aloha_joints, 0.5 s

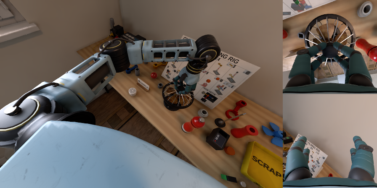R joints 24 52 28 140 -121 76 -86, 466 -317 1306, 98 18 -7, 19 -93 32, 112, tips 19 -66 131, 19 66 131, -19 66 131, -19 -66 131. L joints 84 7 -80 81 -98 97 -53, 462 -43 973, 0 0 -100, -59 -81 0, 14, tips 20 15 130, 19 -16 130, -19 -16 130, -19 17 130. Torso joints 697. Base. Head 25 59. Camera 116 27 1382, 47 22 -85, 42 -91 0
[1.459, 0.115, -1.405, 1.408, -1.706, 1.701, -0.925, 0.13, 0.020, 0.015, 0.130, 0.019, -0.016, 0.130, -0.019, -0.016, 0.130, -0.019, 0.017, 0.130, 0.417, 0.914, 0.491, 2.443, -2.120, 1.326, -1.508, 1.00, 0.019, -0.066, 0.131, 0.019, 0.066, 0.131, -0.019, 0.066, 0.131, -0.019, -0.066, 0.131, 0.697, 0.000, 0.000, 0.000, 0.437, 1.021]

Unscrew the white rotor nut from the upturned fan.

[1.489, 0.110, -1.383, 1.402, -1.681, 1.730, -0.926, 0.00, 0.018, -0.002, 0.122, 0.019, 0.011, 0.116, -0.019, 0.011, 0.116, -0.019, -0.010, 0.116, 0.416, 0.914, 0.490, 2.442, -2.121, 1.325, -1.510, 1.00, 0.019, -0.066, 0.131, 0.019, 0.066, 0.131, -0.019, 0.066, 0.131, -0.019, -0.066, 0.131, 0.697, 0.000, 0.000, 0.000, 0.437, 1.021]
